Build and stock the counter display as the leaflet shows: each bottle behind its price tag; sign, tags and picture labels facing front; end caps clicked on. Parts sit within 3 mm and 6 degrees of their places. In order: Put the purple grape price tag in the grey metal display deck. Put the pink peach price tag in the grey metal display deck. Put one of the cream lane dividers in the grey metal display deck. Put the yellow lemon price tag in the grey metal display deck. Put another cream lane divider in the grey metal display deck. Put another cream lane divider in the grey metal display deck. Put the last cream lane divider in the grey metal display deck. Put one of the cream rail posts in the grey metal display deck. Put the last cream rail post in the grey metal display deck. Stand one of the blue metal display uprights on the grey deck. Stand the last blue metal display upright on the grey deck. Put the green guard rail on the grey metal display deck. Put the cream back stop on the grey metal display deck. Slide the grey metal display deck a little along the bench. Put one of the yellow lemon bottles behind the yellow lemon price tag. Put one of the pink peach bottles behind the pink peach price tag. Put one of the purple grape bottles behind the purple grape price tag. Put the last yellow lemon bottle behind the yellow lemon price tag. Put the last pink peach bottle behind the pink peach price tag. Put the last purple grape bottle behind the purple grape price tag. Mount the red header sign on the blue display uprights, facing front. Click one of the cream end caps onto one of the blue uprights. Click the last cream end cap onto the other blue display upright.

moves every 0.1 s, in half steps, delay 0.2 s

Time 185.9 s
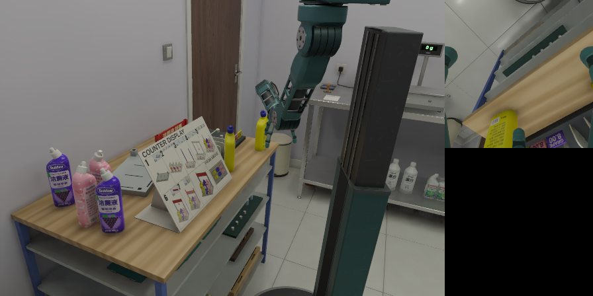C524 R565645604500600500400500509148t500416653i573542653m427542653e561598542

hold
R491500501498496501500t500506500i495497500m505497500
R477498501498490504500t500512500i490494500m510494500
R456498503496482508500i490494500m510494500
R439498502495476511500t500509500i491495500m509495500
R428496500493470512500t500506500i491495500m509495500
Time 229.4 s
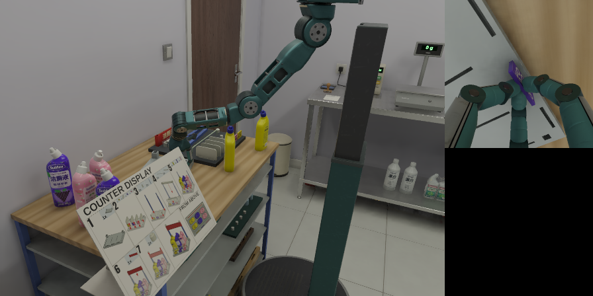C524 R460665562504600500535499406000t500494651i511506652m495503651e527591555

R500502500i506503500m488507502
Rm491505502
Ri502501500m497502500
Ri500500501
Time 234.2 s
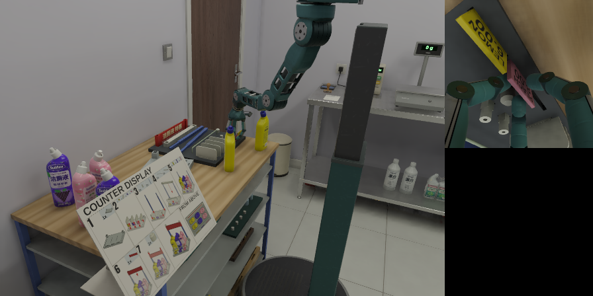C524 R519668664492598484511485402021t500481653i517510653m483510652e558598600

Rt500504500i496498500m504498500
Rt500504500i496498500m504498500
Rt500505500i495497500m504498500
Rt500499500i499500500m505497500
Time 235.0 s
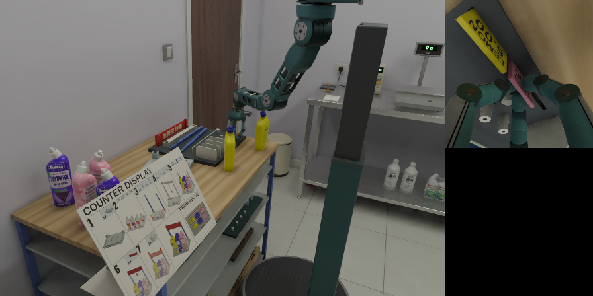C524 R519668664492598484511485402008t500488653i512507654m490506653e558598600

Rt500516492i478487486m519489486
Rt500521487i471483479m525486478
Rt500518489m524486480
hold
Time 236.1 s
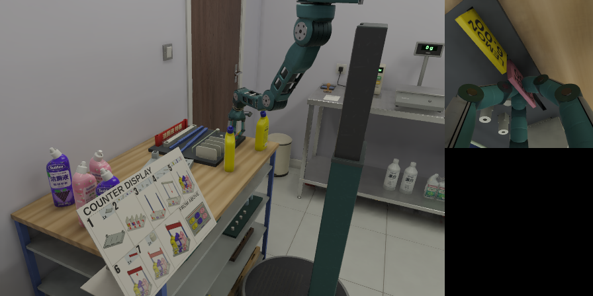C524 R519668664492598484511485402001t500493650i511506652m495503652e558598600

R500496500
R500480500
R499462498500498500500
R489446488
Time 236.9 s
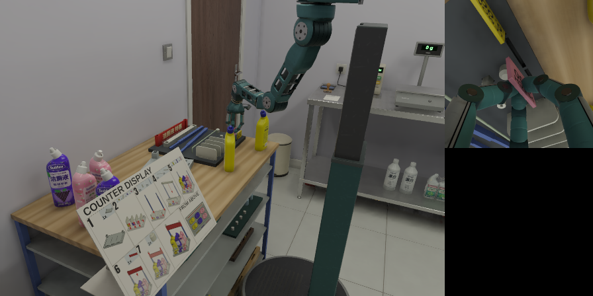C524 R516656660493598484513485402001t500493650i511506652m495503652e559599597

R438456422497490495500
R436470419497490495500
R434480415497490495500
R434490415497490495500
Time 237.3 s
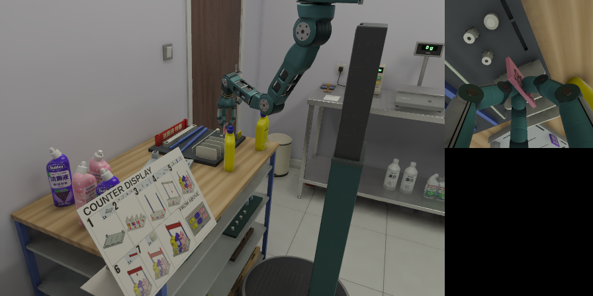C524 R506646647496598482518483403001t500493650i511506652m495503652e554600592

R435496412498488496500
R436502410499488498500
R438504409502490499500
R440504409502492499500
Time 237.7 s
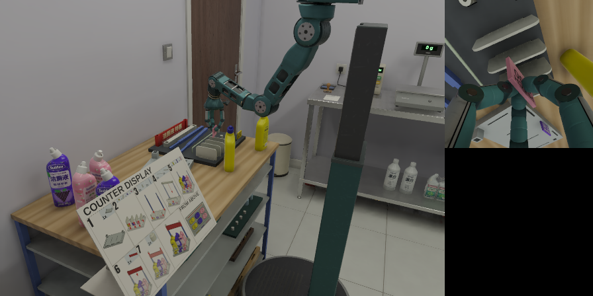C524 R491644627502598481525481405001t500493650i511506652m495503652e548599586

R444506408501492502500
R446510407502492504500
R446518407500494504500
R447528410499496507500
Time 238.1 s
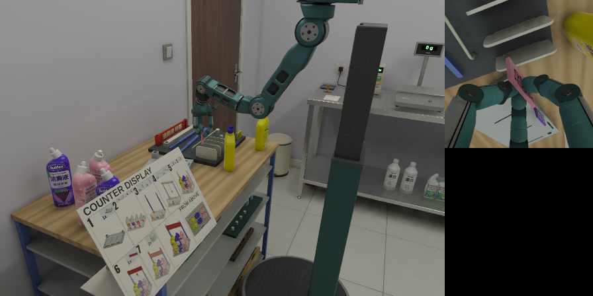C524 R478645608503599483531483406001t500493650i511506652m495503652e543599579

R450538415499498507500
R459546427499498507500
R466550445499498507500
R482548471
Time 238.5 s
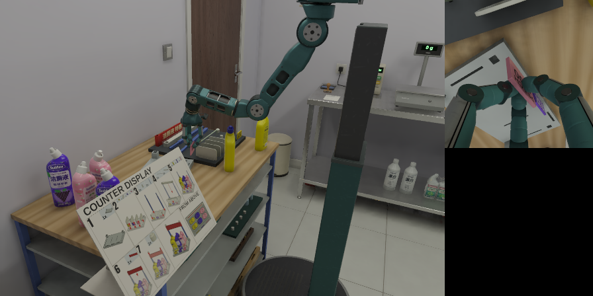C524 R467651590499599484534485407001t500493650i511506652m495503652e539598571

R494540489
R500524500
hold
hold
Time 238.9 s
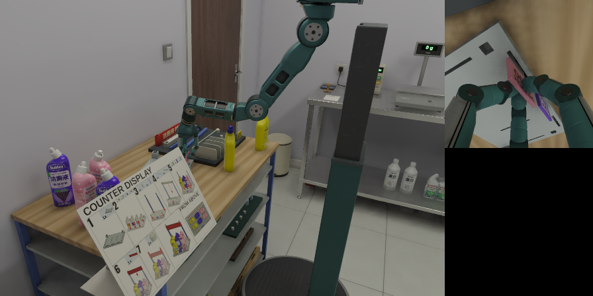C524 R464661585497599483535485408001t500493650i511506652m495503652e537598569

hold
R501500502497502499500
R499502503492504493500
R498504505487504489500
R497506504491502491500
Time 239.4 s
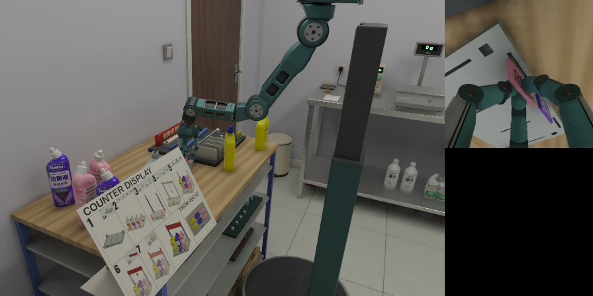C524 R464661585497598483535485408001t500493650i511506652m495503652e537598569

R499506503
R498504501
hold
R500502500
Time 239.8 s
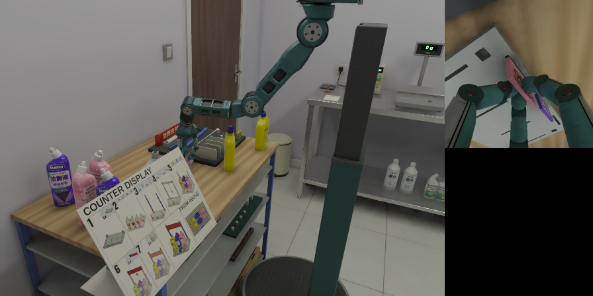C524 R464662585502597477532477408001t500493650i511506652m495503652e533595571

R503502501
R503504501
R501504502m523487481
R500504500502500499500
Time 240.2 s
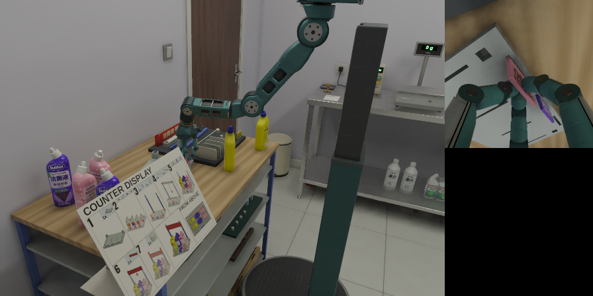C524 R464663585502597477532478408000t500493650i511506653m495503651e533595571

R499504498506500499500
R500508496508500498500
R500510496508500498500
R498510496
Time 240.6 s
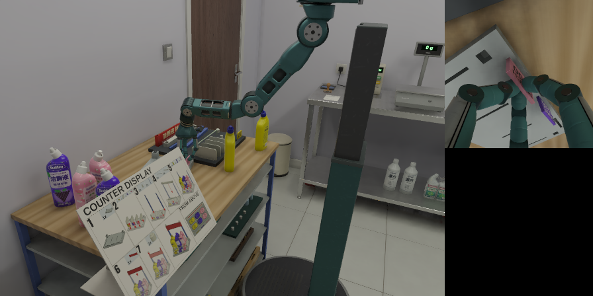C524 R464663586502598479532479408000t500493650i511506653m495503651e533595570

R499510498
R500510500
R501510502
hold
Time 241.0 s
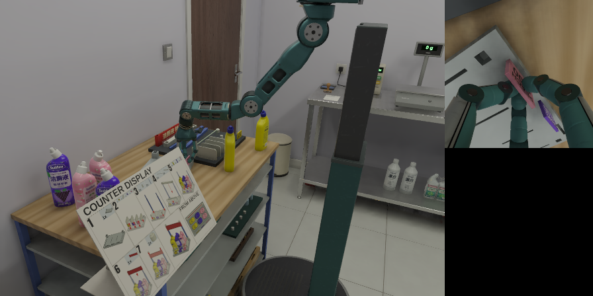C524 R464666585503598482532482407000t500493650i511506653m495503651e532594569

hold
hold
R501496497503500501500
R501490497507500501500
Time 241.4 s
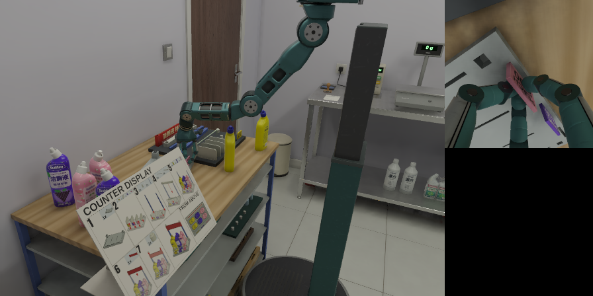C524 R464667585503598482532482407000t500493650i511506653m495503651e532594570

R499486498511500499500
R499486498512500496500
R499486494510500497500
R499488494508500498500
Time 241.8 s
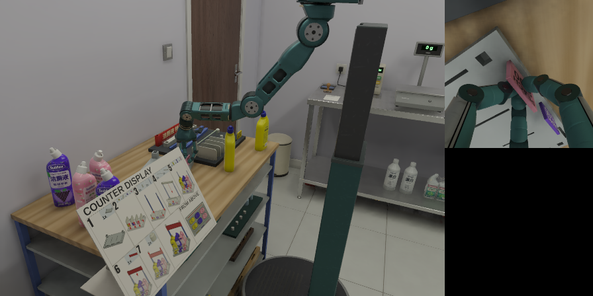C524 R464665585503599486532486406000t500493650i511506653m495503651e532594568

R498494496506500499500
hold
hold
hold
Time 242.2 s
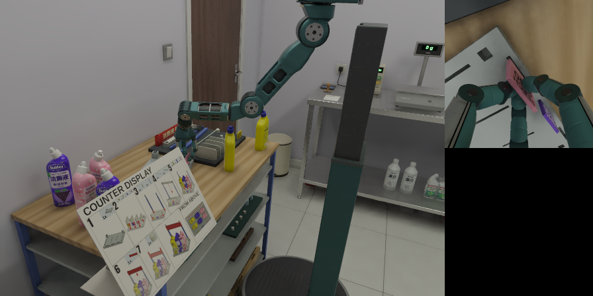C524 R463663584505600492532491406000t500493650i511506653m495503651e531594566

R501500502496500502500
R502500504492500502500
R502502504492500502500
R501504502
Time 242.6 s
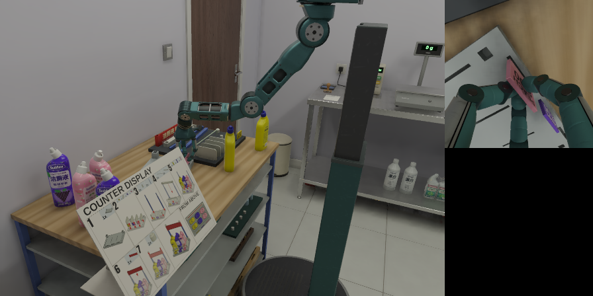C524 R463663584504600491532490406000t500493650i511506653m495503651e532594567

R500506500
hold
R500502500
R502502499
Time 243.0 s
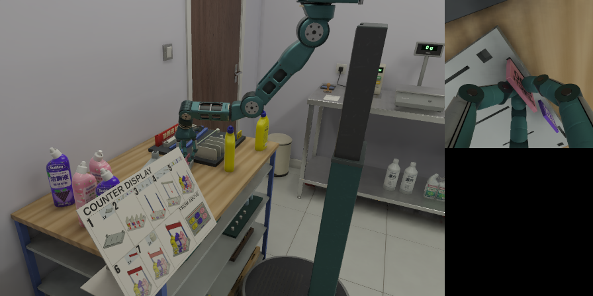C524 R464664585504599489532488406000t500493650i511506653m495503651e532594568

R503504501
R502502504
R499504503
R499504498504500500500
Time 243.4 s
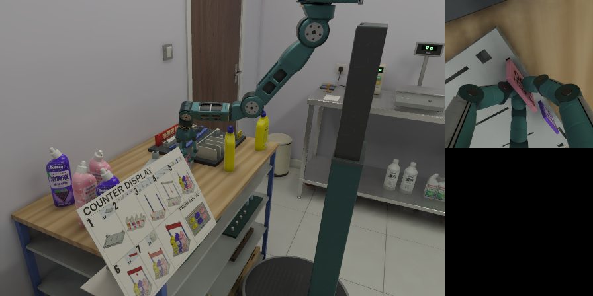C524 R464664585503599489532488406000t500493650i511506653m495503651e532595568

R498508496508500498500
R500510496508500498500
R499510498506500499500
R500510500
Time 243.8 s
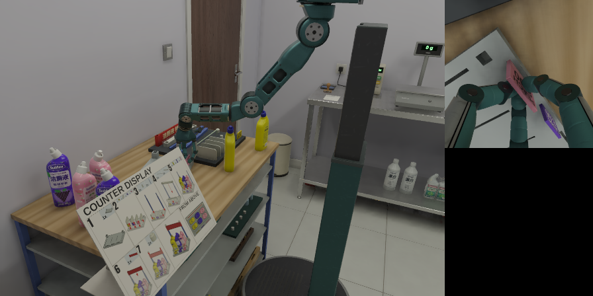C524 R464665585504600491532490406000t500493650i511506653m495503651e532594567

R500510500
R500510500
R500506500
hold
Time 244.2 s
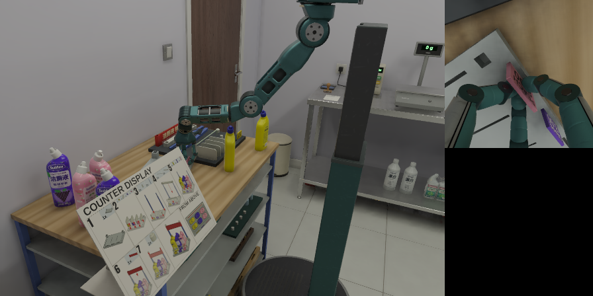C524 R464668584505600494532493405000t500493650i511506653m495503651e531594566

hold
Rt500514491i475486482m520488484
Rt500504497i486492491m508495493
Rt500492501i500500498m494503500
Rt500488502i505503499m489506501
Ri506503500m489506502
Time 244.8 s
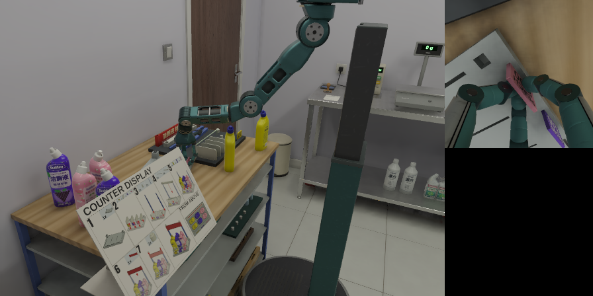C524 R464668584504600494532493405001t500493650i511506653m495503651e530593566

Rt500493502i505503500m490506502
Rt500498501i502501501m496502501
hold
hold
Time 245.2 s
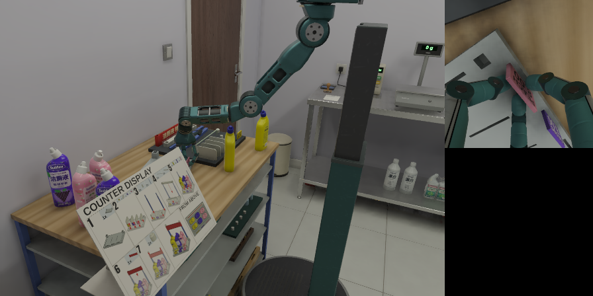C524 R464668584504600494532493405020t500481652i516509652m484509652e531593566

hold
hold
Rm501500500
R500488500
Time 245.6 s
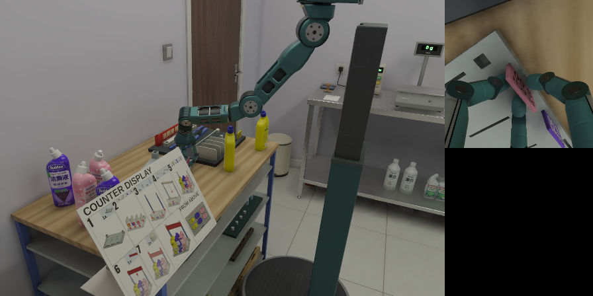C524 R464668584504600494532493405022t500481653i517510653m483510653e531593566

R500468500
R506452506500504500500
R518446517502512499500
R536448533504522498500
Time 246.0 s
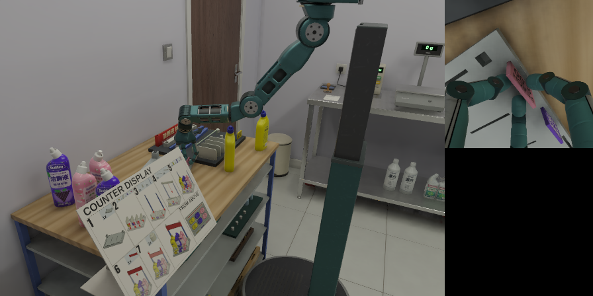C524 R464666585504600494532493405021t500481653i517510653m484509653e531594566

R551454550504530498500
R561462563504536500500
R562470569505538502500
R563478571506538503500
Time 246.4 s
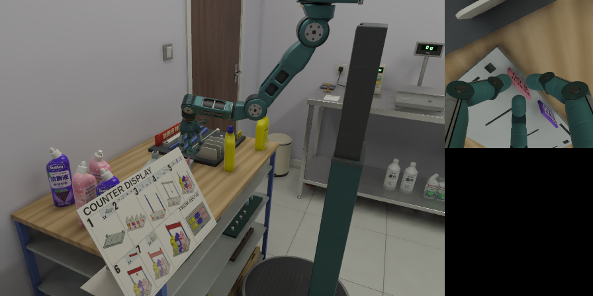C524 R470655591504600495518495402021t500481653i517510653m484509653e537597568

R562484573506538506500
R558490575505536509500
R555496577507536512500
R551504575508534514500
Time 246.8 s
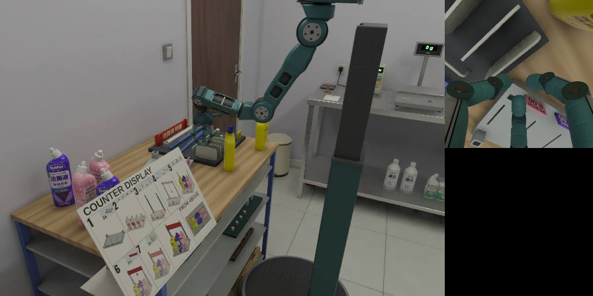C524 R483650605500600498491498400021t500481653i517510653m484509653e545601572

R548512572508532516500
R537518557506524515500
R525526539504516512500
R512524518503508505500
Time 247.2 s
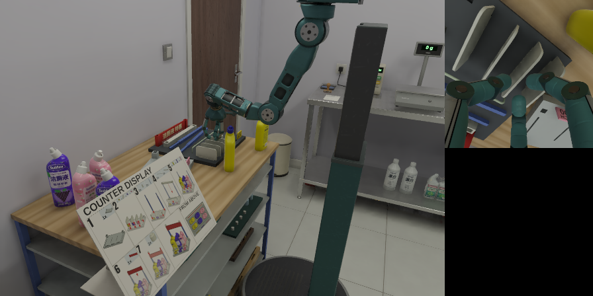C524 R494650621490599504467500406021t500481653i516510653m484509653e553604575

R504514507
hold
hold
hold
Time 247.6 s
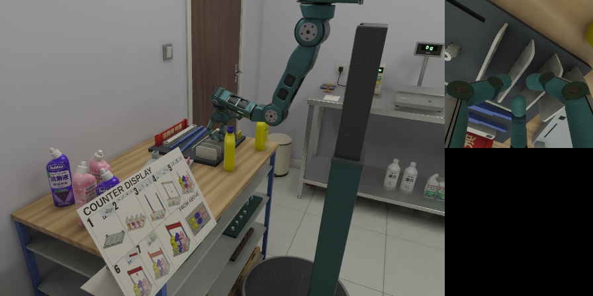C524 R497654626485599507460500408021t500481653i516510653m484509653e557605575

R500518500
R500534500501502502500
R500538500
R499532498
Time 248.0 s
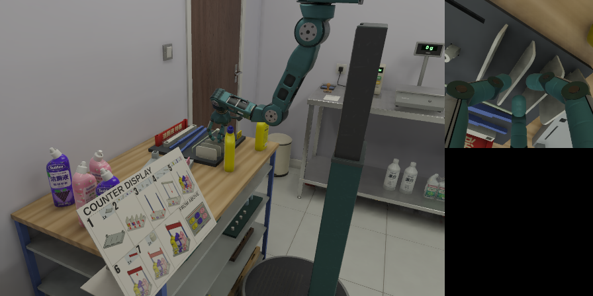C524 R497657626485599507460501408021t500481653i516510653m484509653e557605575

R500518500
R500506500
hold
Rt500504500i497498500m503499500
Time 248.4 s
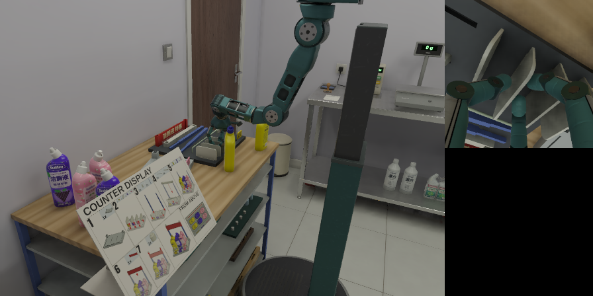C524 R497662626485598508459501409021t500481653i516510653m484509653e557605575

Rt500506500i495497500m504497500
Rt500506500m505497500
Rt500506500i495497500m505497500
Rt500506500i495497500m505497500
Rt500504500i495497500m505497500
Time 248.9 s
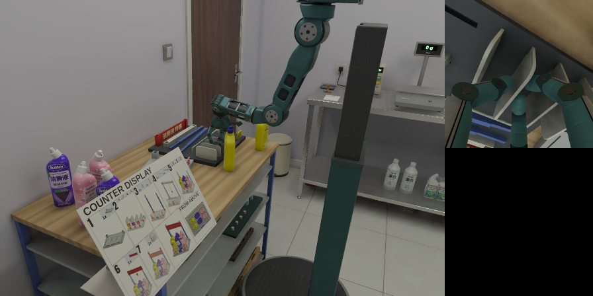C524 R497662626484598508459501409013t500486653i513507653m487508653e557605575

Rt500500499i499499499m506497499
Rm507496499
Rt500509496i492495496m507496496
Rt500518492i482490490m515491490
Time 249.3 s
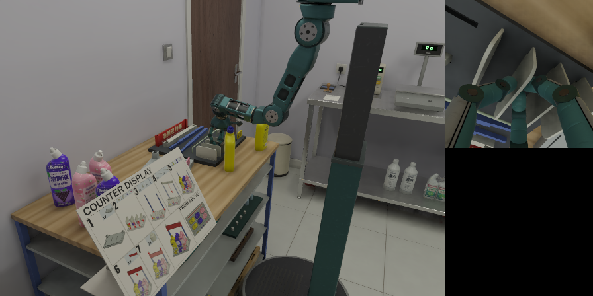C524 R497662626484598508459501409007t500488654i510506654m490506654e557605575

Rt500525486i475485482m522487481
Rt500526485i475485481m525485480
Rm524486481
Rt500524486m523486482
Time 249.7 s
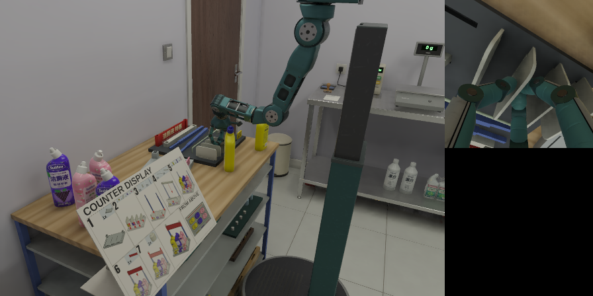C524 R497662626485598508459501409001t500489653i507504652m493504652e557605575

Ri477486482m522486482
Ri477485482m522486482
Ri477485482m522485482
Ri477485482m522485482
Ri477485481m522485482
Ri477485481m522485482
Rt500525485i478484481m521485482
Ri478484481m521485482
R500496500i478484481m521484482
R500480500i478484481m521484482
R499462498i478484481m521484482
R488440495i478483481m521484482
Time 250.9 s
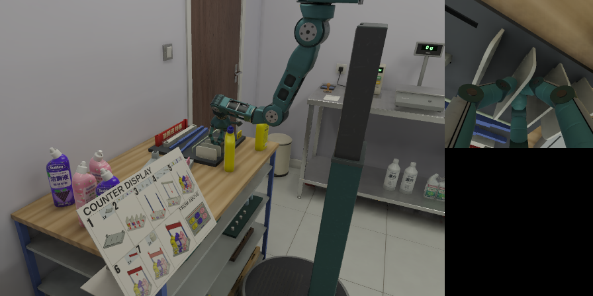C524 R497662626485598508459501409000t500489653i506503652m494504652e557605575

R477428492501502497500i478483481m520484482
R457420487502502495500i478483481m520484482
R440426477502502492500i478483481m520483482
R428440466501498493500i478483481m520483483
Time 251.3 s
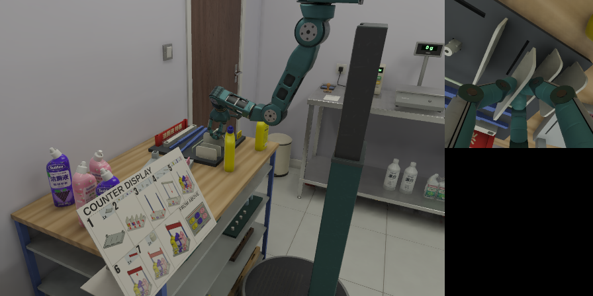C524 R496653626484598508459501409000t500489653i506503652m494504652e555605575

R422458456499492494500i479483481m520483483
R417474447497486495500i479482481m520483483
R417488442498484496500i479482481m519483483
R416498441497484499500i479482481m519483483
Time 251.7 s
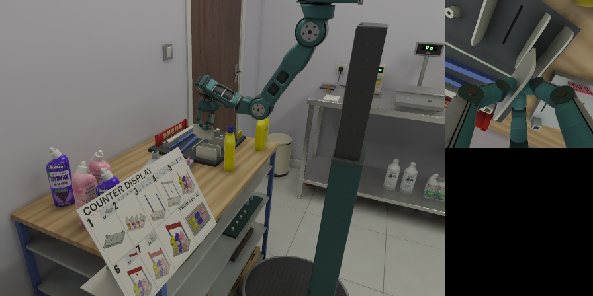C524 R481638619490599509460504408000t500489653i506503652m494504652e541598576

R414506441497482504500i479482481m519483483
R417510447497482506500i479482481m519483483
R423514453498482508500i479482482m519483484
R436514461498484510500i479482482m518483484
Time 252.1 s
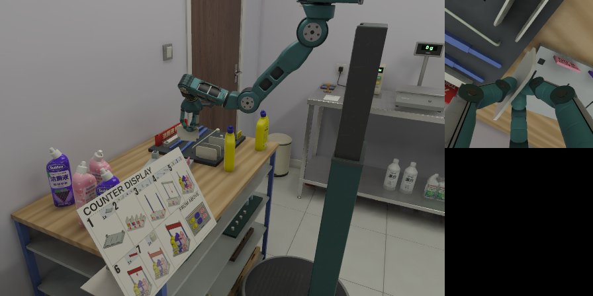C524 R464637607490599506471503404000t500489653i506503652m494504652e528591573

R452512469498488510500i479482482m518483484
R473506483i479482482m518483484
R490500494499498503500i480482482m518483484
Ri480482482m518483484
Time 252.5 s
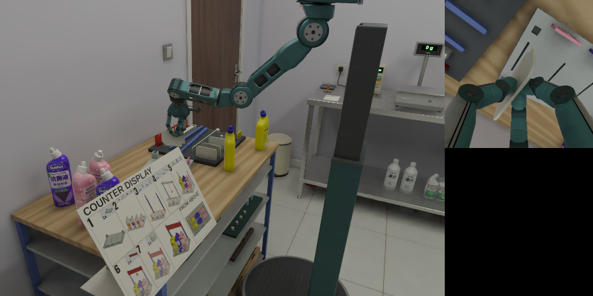C524 R450640599484599503482501402000t500489653i506503652m494504652e521585570

Ri480482481m518483484
Ri480482481m517482484
Ri480481482m517482485
R500506500i480481482m517482485
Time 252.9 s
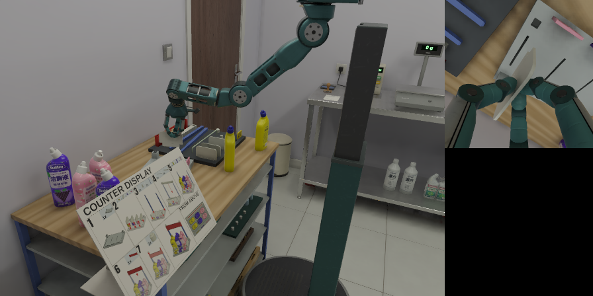C524 R448640598483599503483500401000t500489653i506503652m494504652e521585570

R500518500i480481482m517482485e502520499
R501534502i480481482m517482485e502538499
R501546502i480481482m517482485e502548499
R500548500t500525484i481481482m516482485e502546499
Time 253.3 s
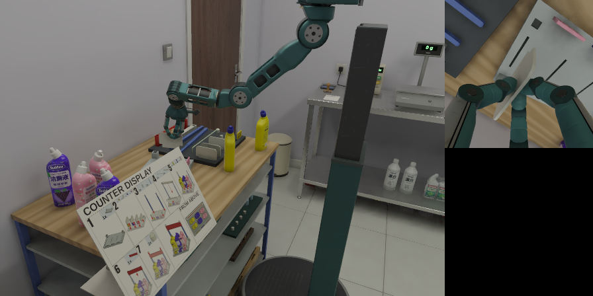C524 R448643598483598503483500401000t500489653i506503652m494504652e521586570

R500542500i481481482m516482485e502546499
R500528500i481481482m516482485e500534500
Ri481481482m516482485
Ri481481482m516482485
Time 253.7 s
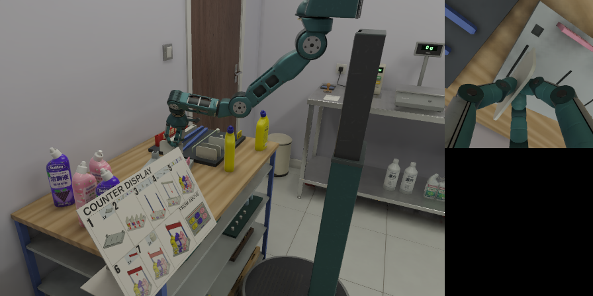C524 R449652598483599503483500401000t500489653i506503652m494504652e521596570

Ri481481482m516482485
Ri481481482m516482485
Ri481481482m515482485
R500504500i481481482m515482485
R502512499i482481483m515482486
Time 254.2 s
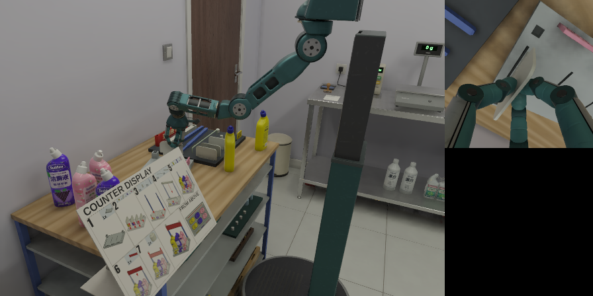C524 R448653598483598503483500401000t500489653i506503652m494504652e521597570

R503516501i482481482m515482486
Ri482481482m515482486
Ri482480482m515481486
R500500500i482480483m514481486
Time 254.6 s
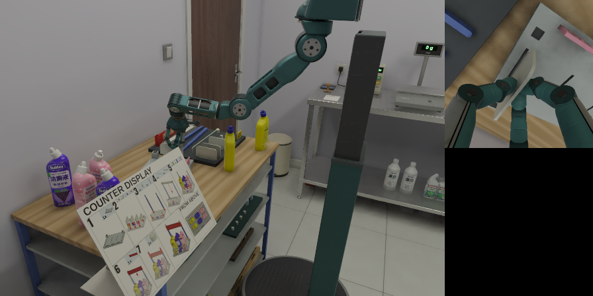C524 R449655598483599503483500401000t500489653i506503651m494504652e521598570

Rt500526484i482480483m514481486
R500502500501500502500i482480483m514481486
R502504499506502506500i482480483m514481487
R504506498506502508500i482480483m514481487
R504506498506502506500i482480483m514481487
R500504500i483480483m513481487
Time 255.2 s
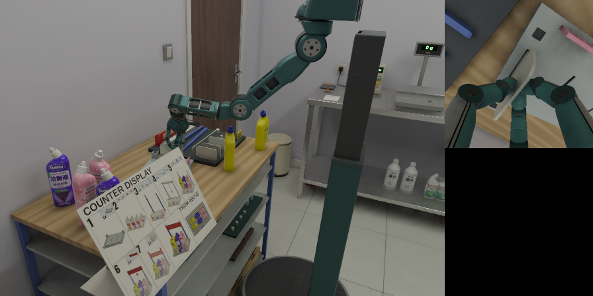C524 R449656598481598504482501402000t500489653i506503651m494504652e522599570

Ri483480483m513481487
Ri483480483m513481487
R500502500i483480483m513481487
R502504499i483480483m513481487
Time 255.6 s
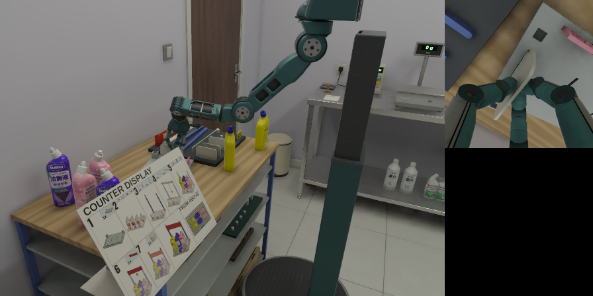C524 R449657598479597507482503402000t500489653i506504651m494504652e524600569

Ri483480483m513481487
R503502501499500498500i483479483m513481487
R500504500500500496500i483479483m513481487
R498506501499500494500i483479483m513481487
